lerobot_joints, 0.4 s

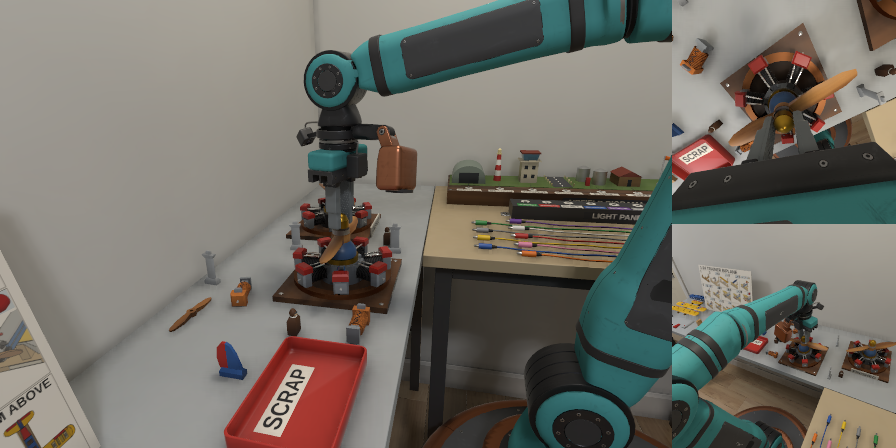R joints -49 -20 122 0 77 -166, 319 295 119, 0 1 -100, 57 -82 0, 26. Camera -307 548 341, 88 -34 -32, -37 -93 -3
{"j1.pos": -48.9, "j2.pos": -19.5, "j3.pos": 121.9, "j4.pos": 0.0, "j5.pos": 77.3, "j6.pos": -165.6, "grip.pos": 24}

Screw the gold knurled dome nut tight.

{"j1.pos": -49.0, "j2.pos": -19.5, "j3.pos": 121.8, "j4.pos": -0.2, "j5.pos": 77.5, "j6.pos": -125.3, "grip.pos": 0}
